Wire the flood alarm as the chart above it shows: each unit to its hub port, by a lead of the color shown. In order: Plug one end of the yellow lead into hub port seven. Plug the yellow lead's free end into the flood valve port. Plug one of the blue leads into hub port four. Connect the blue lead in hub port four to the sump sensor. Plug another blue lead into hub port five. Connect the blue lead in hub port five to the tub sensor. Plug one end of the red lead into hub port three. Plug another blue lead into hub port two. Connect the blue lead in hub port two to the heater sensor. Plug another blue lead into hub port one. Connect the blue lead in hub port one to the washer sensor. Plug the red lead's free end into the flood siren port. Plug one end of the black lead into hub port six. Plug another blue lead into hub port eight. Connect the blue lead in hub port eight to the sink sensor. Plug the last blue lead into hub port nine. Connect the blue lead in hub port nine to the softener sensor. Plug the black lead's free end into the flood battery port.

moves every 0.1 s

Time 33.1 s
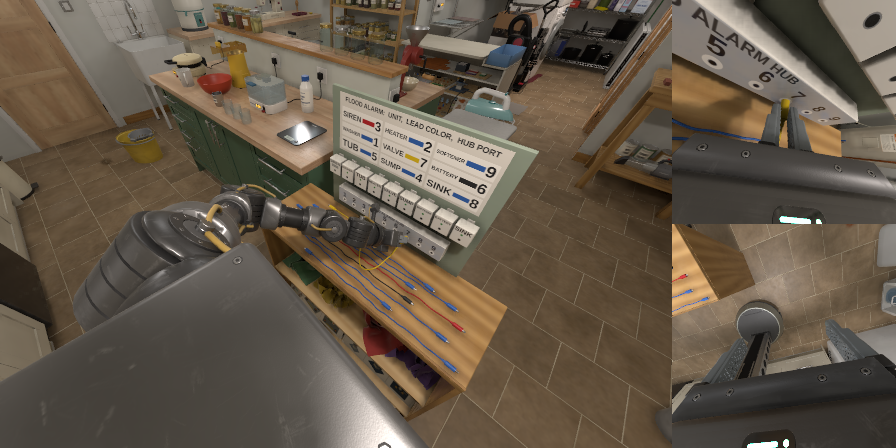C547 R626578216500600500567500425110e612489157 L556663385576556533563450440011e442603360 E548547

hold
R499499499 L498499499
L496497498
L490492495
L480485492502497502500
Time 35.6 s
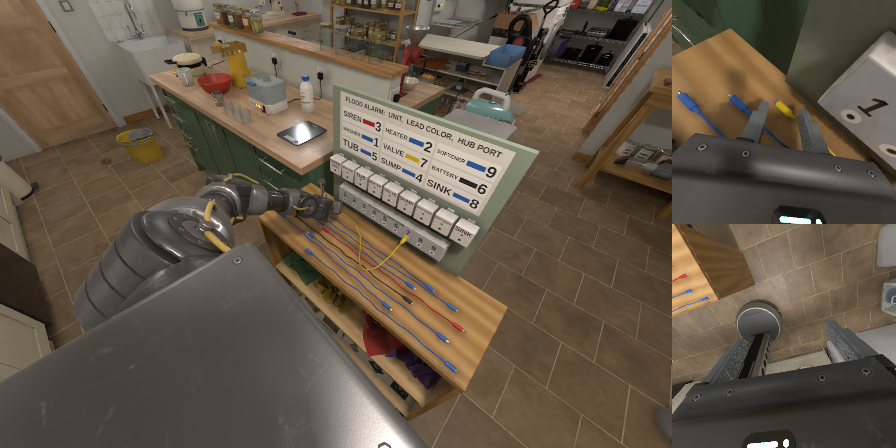C547 R626577216500600500567500425110e612489157 L495677442514564575598500481042e436597362 E548547

hold
hold
L505505509
L509511517
L508514515
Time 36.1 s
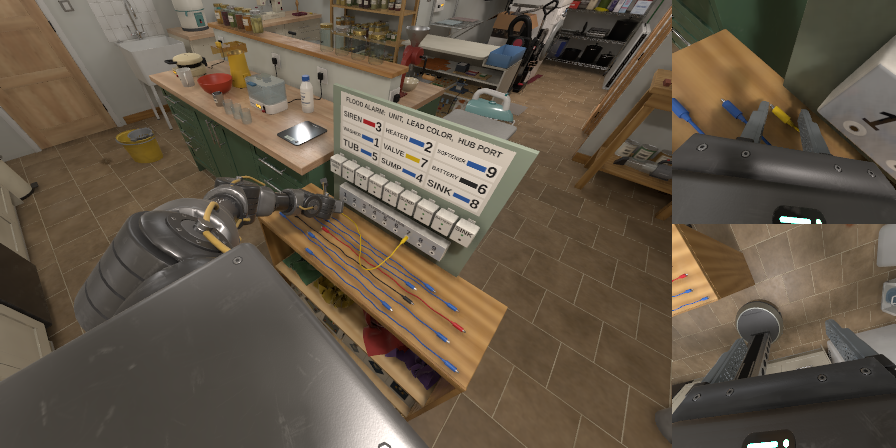C547 R627577216500600500567500425110e612489157 L497679447514564575598500481042e441599362 E548547

L501513507
L498509503
L498506501
L499503501
L500502500
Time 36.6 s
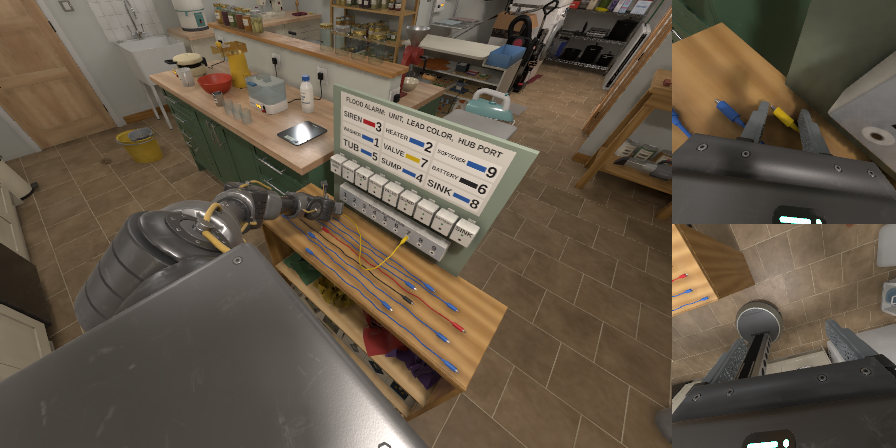C547 R627577216500600500567500425110e612489157 L497683448514564575598500481042e445602361 E548547

hold
hold
L500500500500500500460
L500500500500500500460
L500500500500500500460
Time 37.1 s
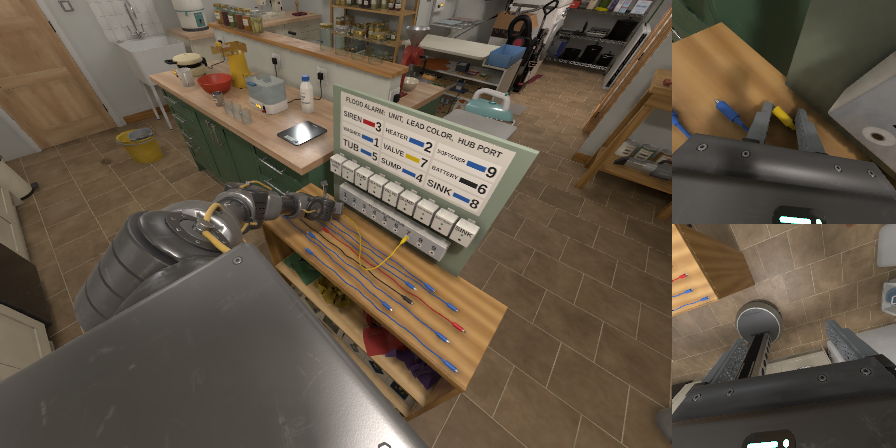C547 R627577216500600500567500425110e612489157 L497683448514564575598500481028e445602361 E548547

L500500500500500500466
hold
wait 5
L499501499
hold
hold
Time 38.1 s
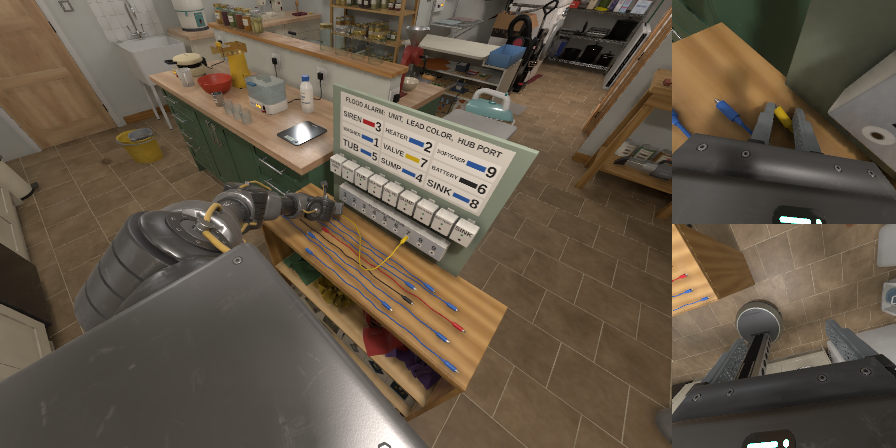C547 R627577216500600500567500425110e612489157 L496683448514564575598500481027e445602361 E548547

L499501500
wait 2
L499501499500506500500
L498501498500512500500
L497500497500517501500
L496500497500519501500
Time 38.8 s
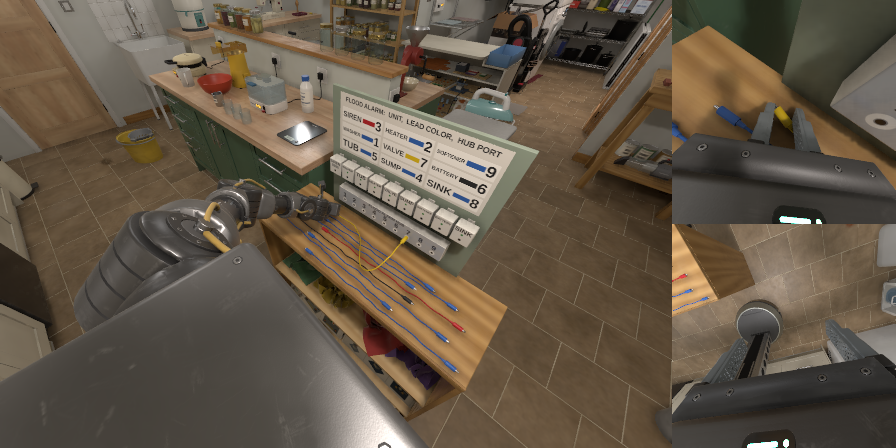C547 R627577216500600500567500425110e612489157 L496683447526564572594500466027e441600362 E548547

L497500497500520500500
L497500497500520500500
L497500497500519500500
L497499497499516500510
L499499498500510500506
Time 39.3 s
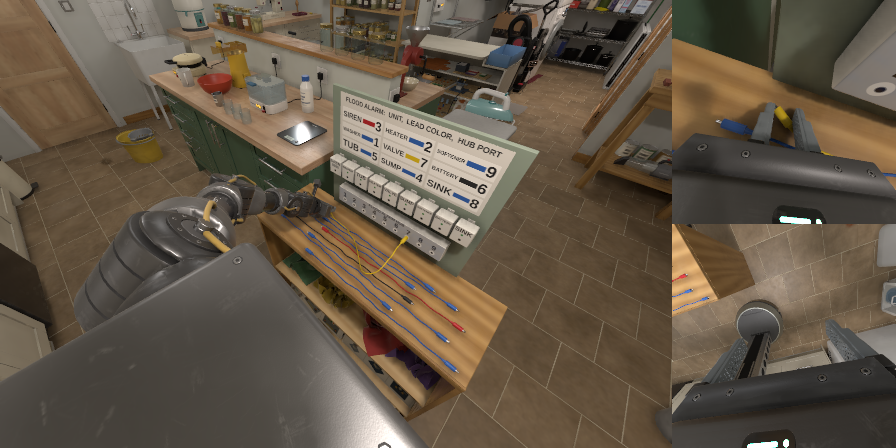C547 R627577216500600500567500425110e612489157 L495683445547564561579500439028e437597362 E548547

L500499499500504500500
hold
hold
hold
L500499500
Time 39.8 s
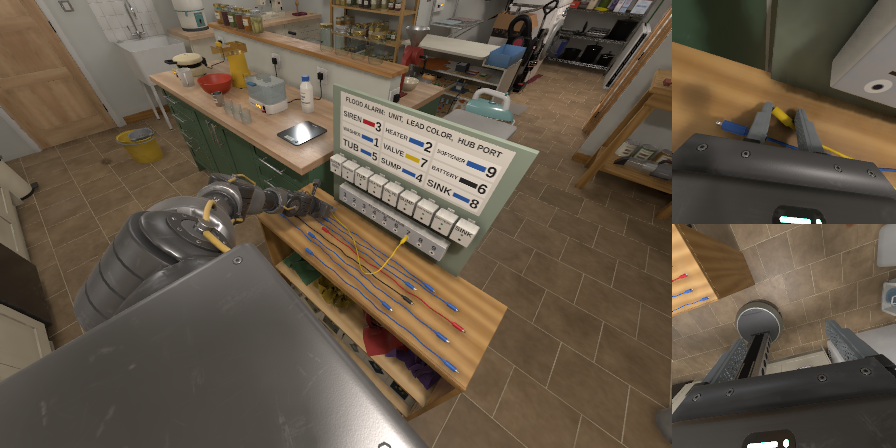C547 R627577216500600500567500425110e612489157 L495683445548564560578500438033e437597362 E548547

L500493500500498500500
L500486499500496500500
L501485498500490500500
L502490495500485500500
L503495494500481500500
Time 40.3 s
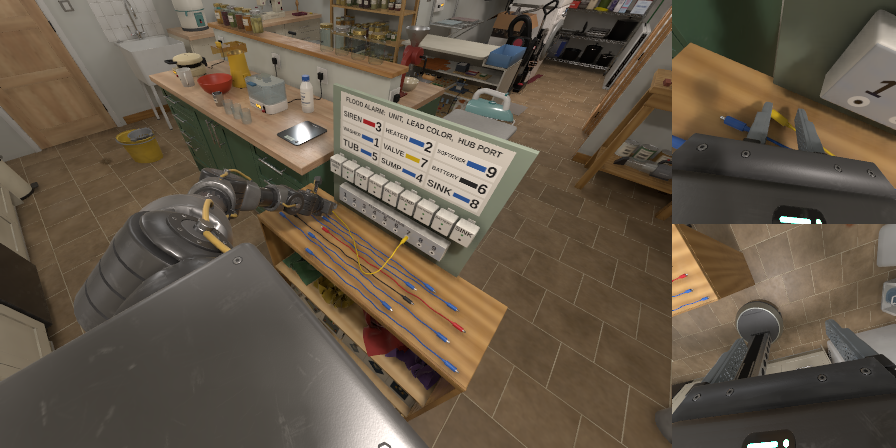C547 R627577216500600500567500425110e612489157 L495678444538564566587500450033e433594363 E548547

L502497494500480500500
L503498494500480500500
L502499494500480500500
L502498494500480500500
L502499493500481500500
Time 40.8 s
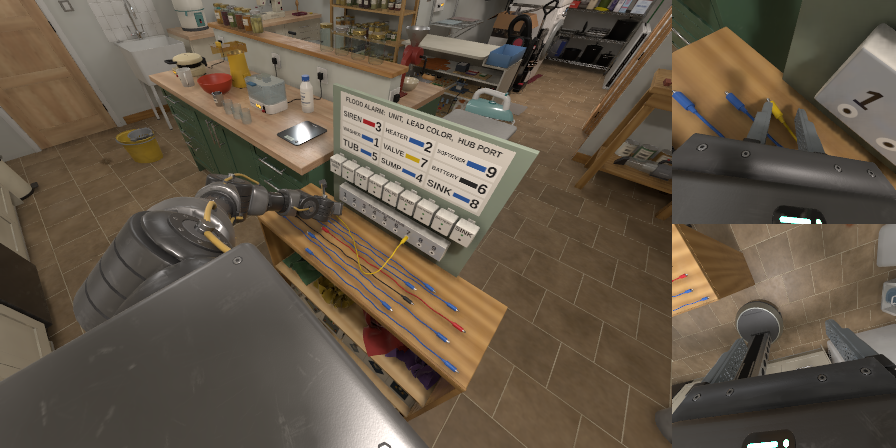C547 R627577216500600500567500425110e612489157 L496677441514564575598500482033e436597362 E548547

L502498494500482500500
L502499495500484500500
L501499498500490500500
hold
hold
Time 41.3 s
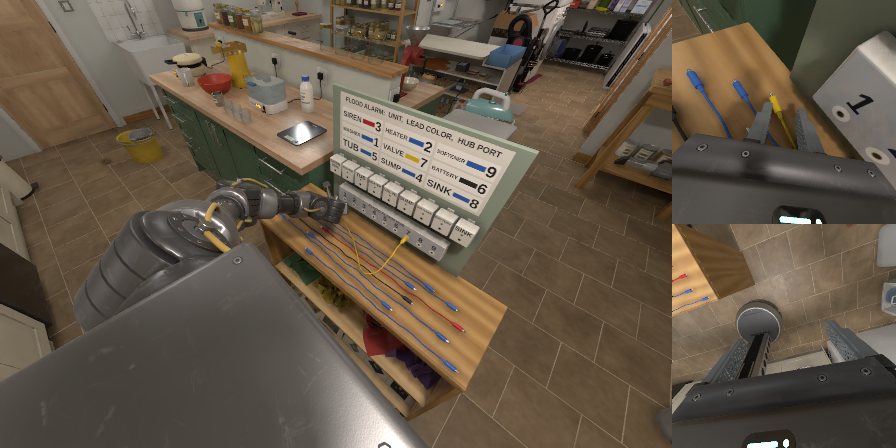C547 R626577216500600500567500425110e612489157 L496677440500564576600500500033e441600361 E548547

hold
L496505506
L494511512
L493514514
L494513510
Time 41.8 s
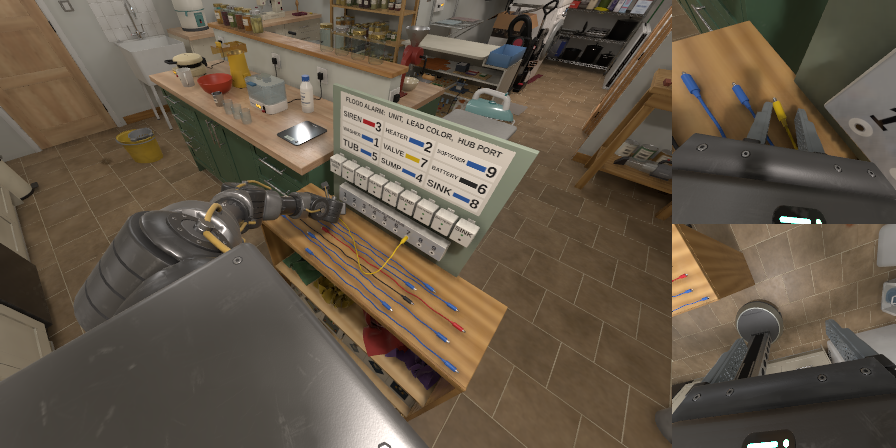C547 R626577216500600500567500425110e612489157 L494681444500564576600500500033e444602361 E548547

L495510506
L497507503
L499503501
L499501501
hold
L500501500500500500467
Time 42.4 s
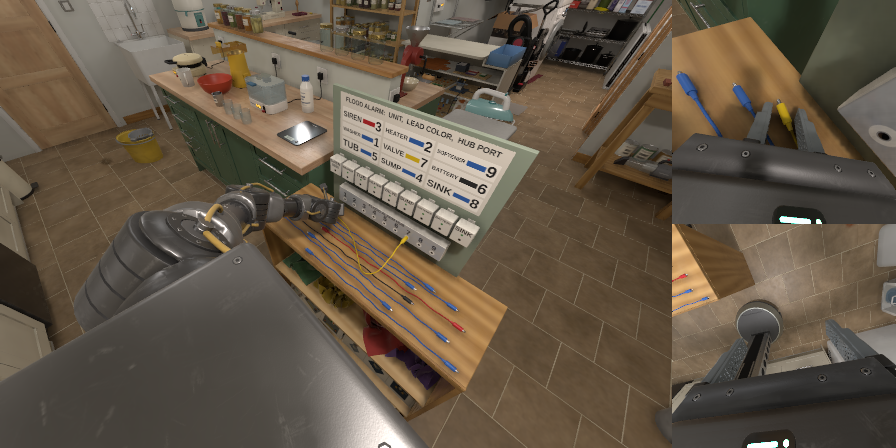C547 R627577216500600500567500425110e612489157 L493683445500564576600500500033e446603361 E548547

hold
hold
L500500500
hold
hold
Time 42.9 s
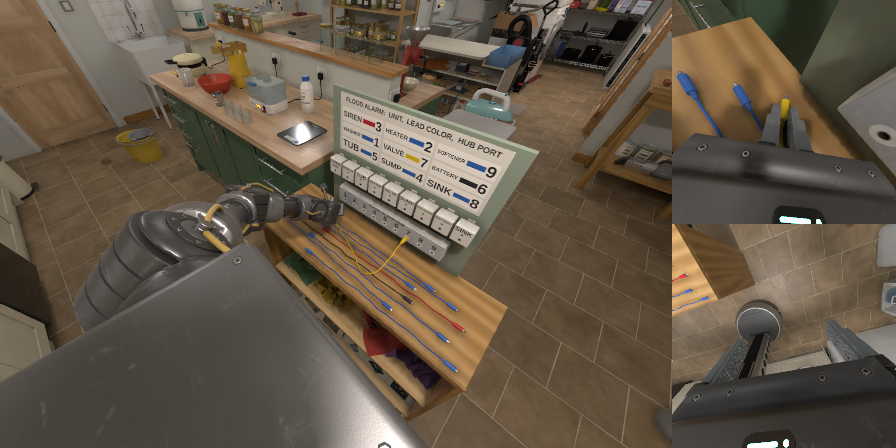C547 R627577216500600500567500425110e612489157 L493683445500564576600500500011e446603361 E548547

L500496499
L499488497501501500500
L497475493503504500500
L495463489506510499500
L495453484507514498500
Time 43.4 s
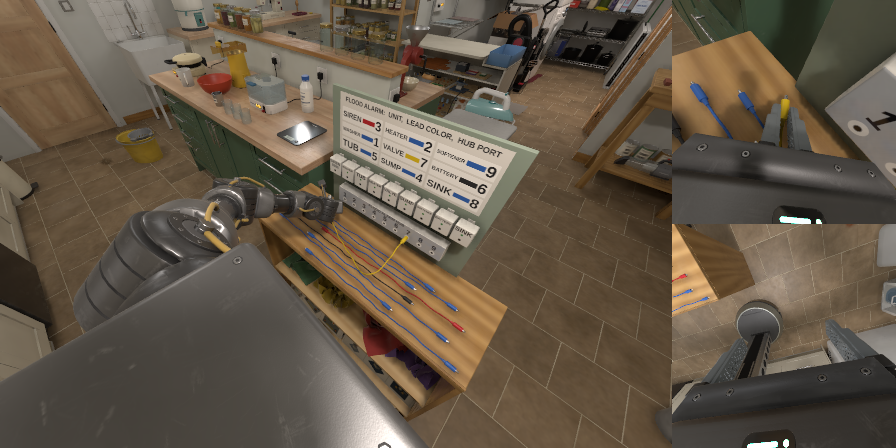C547 R626577216500600500567500425110e612489157 L492675442504561579600500495011e437598362 E548547

L497448480508517497500
L502445478507518495500
L507445476506518495500
L511445476504516494500
L512445474503516494500
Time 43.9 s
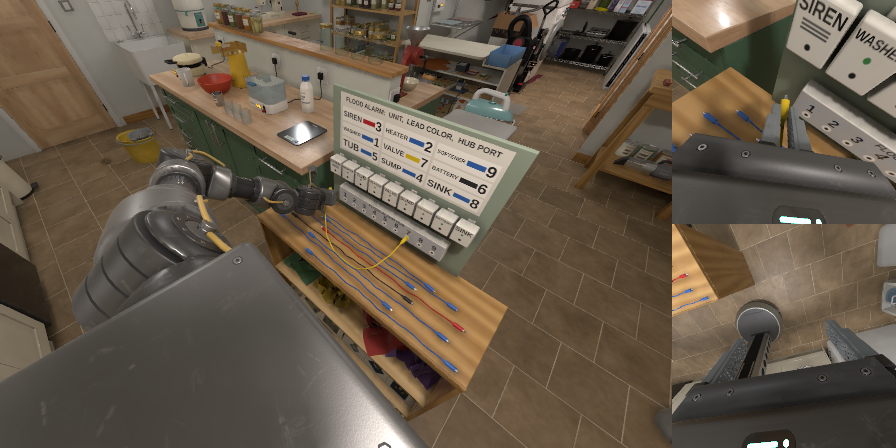C547 R627577216500600500567500425110e612489157 L494648432531552580594495467011e416579362 E548547

L514448471502516494500
L517454464501516494500
L523463458499515494500
L528473453496513495500
L536483454494512496500
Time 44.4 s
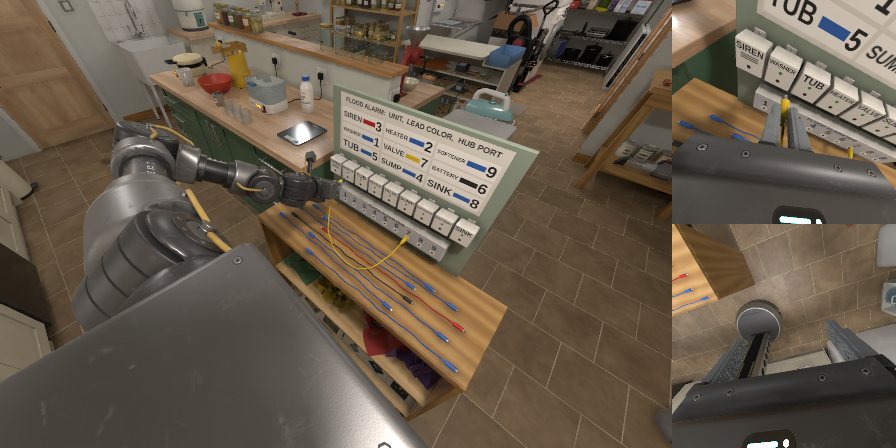C547 R627577216500600500567500425110e612489157 L503628414554548569583486445011e407565360 E548547

L544491457492511496500
L548499460490510497500
L547506461488510498500e524515511
L543515471487509499500e526518511
L539524489487508500500e530520511
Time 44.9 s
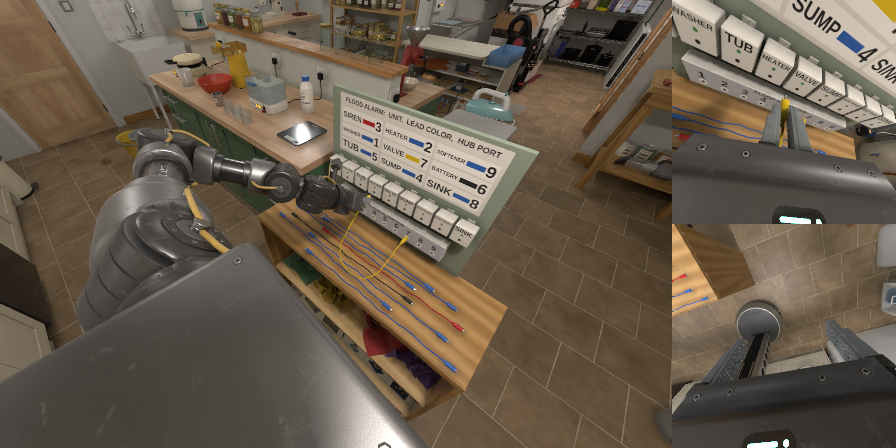C547 R627578216500600500567500425110e612489157 L525629394567555550572472436011e415572364 E548547

L532526505489506501500
L523516513493503501500
L514506512497501500500
L506501506
hold
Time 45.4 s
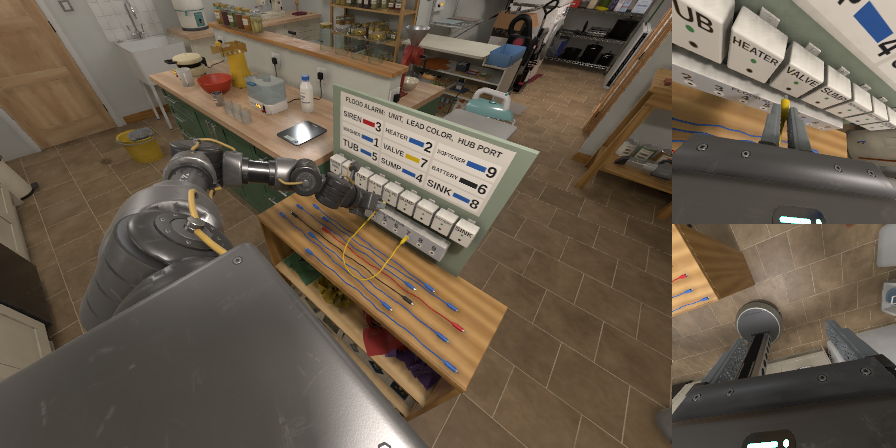C547 R626578216500600500567500425110e612489157 L535636398569561540568466435011e425578366 E548547

hold
hold
hold
L504500503499501501500
L506499506498501502500
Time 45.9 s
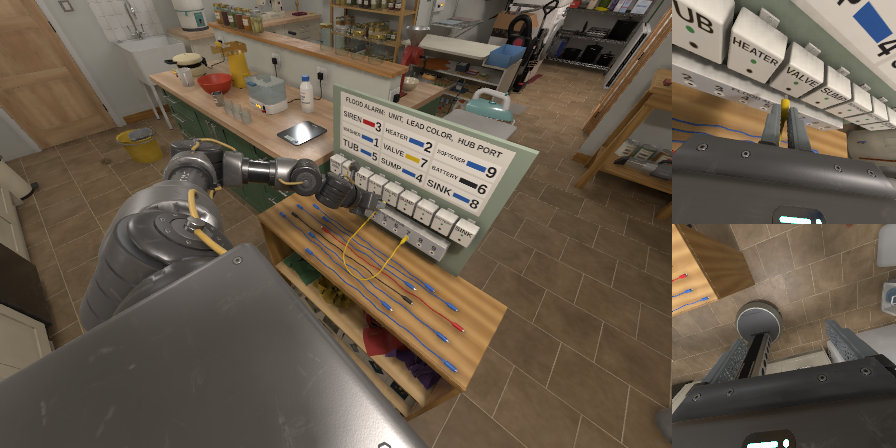C547 R627578216500600500567500425110e612489157 L536636398569561540568466435011e426578367 E548547

L508499508498501502500
L508500508
L508500507
L507499509
L507499509
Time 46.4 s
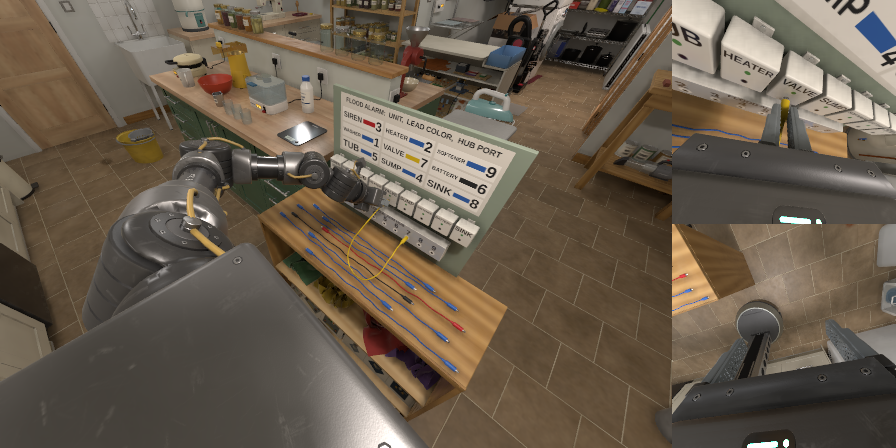C547 R627577216500600500567500425110e612489157 L539636401568564537568466435011e430579369 E548547

L507499510
hold
L505498508
L502498504
L500499502
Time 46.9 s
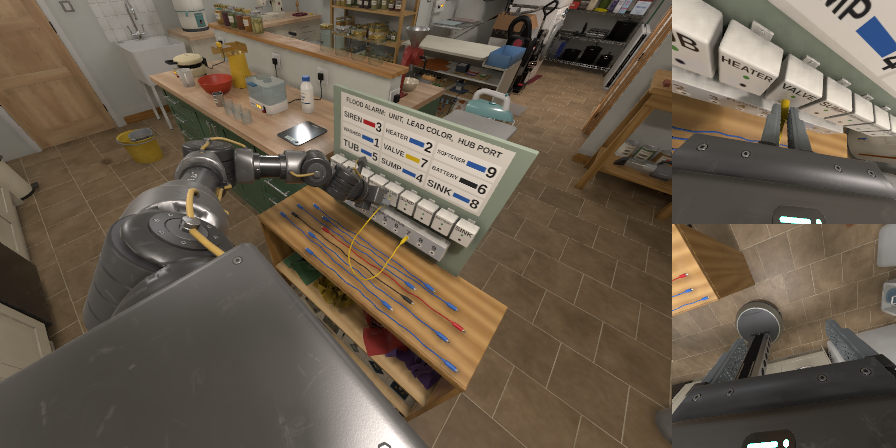C547 R627577216500600500567500425110e612489157 L540636402567564537568466435011e431579369 E548547

L498499500
L497499498
hold
R499500500 L496499498
hold
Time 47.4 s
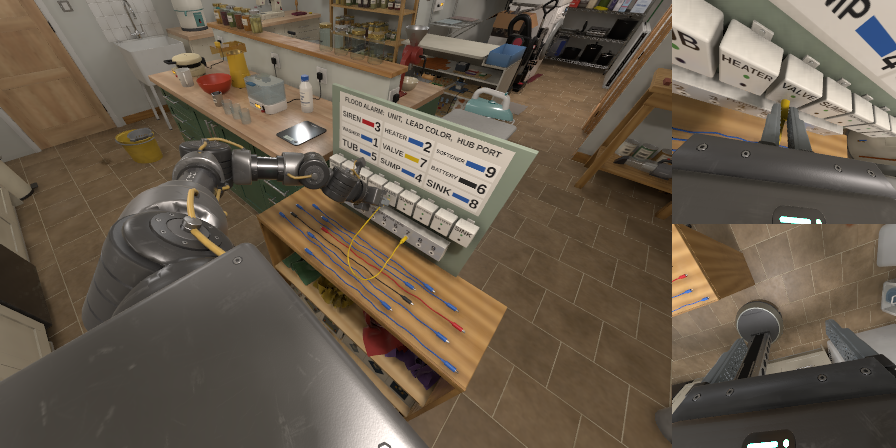C547 R626578216500600500567500425110e612489157 L539636401568563538568466435011e429579368 E548547

R499499500
hold
L496499498500500500510
L496499498500499500508
hold
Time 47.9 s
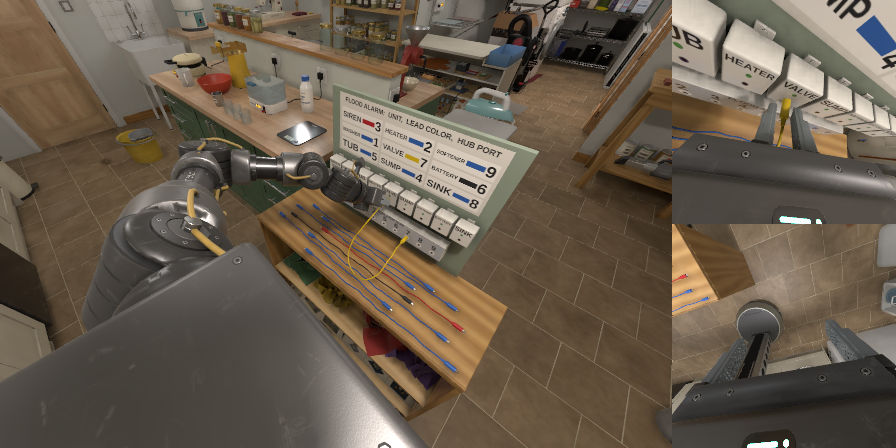C547 R627578216500600500567500425110e612489157 L538636401568563538568466435021e429579368 E548547

R499500499
L499497497500501501500
L493492494500502501500
L483483490501505501500
L474476485503510503500
